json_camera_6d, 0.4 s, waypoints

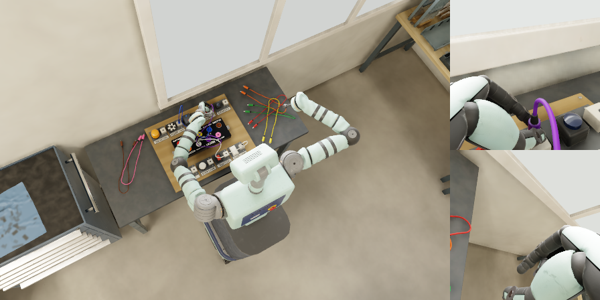R 411 -258 1861, 18 38 91, 20 -92 34, 11, tips 13 23 104, 13 55 105, 5 37 63. L -90 -255 2013, 55 -2 84, 44 86 -27, 1, tips 16 -30 104, 14 -49 105, 5 -38 53. Base. Camera 2694, 7 -33 -94
{"right": {"position": [0.411, -0.258, 1.861], "rotation": [-0.963, -0.122, 0.239, 0.202, -0.917, 0.344], "gripper": 0.011, "thumb": [0.013, 0.023, 0.104], "index": [0.013, 0.055, 0.105], "middle": [0.005, 0.037, 0.063]}, "left": {"position": [-0.090, -0.255, 2.013], "rotation": [0.711, -0.515, -0.478, 0.440, 0.857, -0.268], "gripper": 0.001, "thumb": [0.016, -0.030, 0.104], "index": [0.014, -0.049, 0.105], "middle": [0.005, -0.038, 0.053]}, "base": [0.000, 0.000, 0.000]}

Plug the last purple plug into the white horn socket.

{"right": {"position": [0.411, -0.259, 1.862], "rotation": [-0.963, -0.121, 0.240, 0.201, -0.917, 0.345], "gripper": 0.011, "thumb": [0.013, 0.023, 0.104], "index": [0.013, 0.056, 0.106], "middle": [0.005, 0.037, 0.063]}, "left": {"position": [-0.091, -0.249, 2.026], "rotation": [0.713, -0.519, -0.471, 0.441, 0.855, -0.275], "gripper": 0.001, "thumb": [0.017, -0.050, 0.095], "index": [0.017, -0.028, 0.096], "middle": [0.005, -0.038, 0.053]}, "base": [0.000, 0.000, 0.000]}
